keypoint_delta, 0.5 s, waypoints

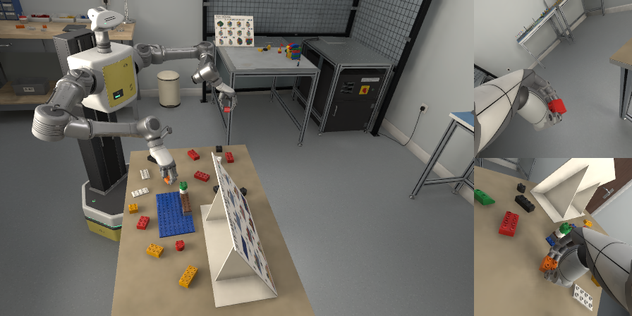R -233 850 984, -1 100 0, 62 0 -78, 25, tips 15 30 134, 26 71 135, 9 72 135, -11 44 63. L 0 787 1539, 0 100 0, -100 0 -2, 25, tips 15 -29 134, 26 -70 135, 7 -70 135, -11 -47 60. Base. Camera 884, 4 59 80, 100 -7 0

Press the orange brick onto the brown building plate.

R534429446510500490483500508t505542480i496478492m498478491r500502497 L500500500515500501485500500t494459482i497521492m499518492r500501500 B500500500
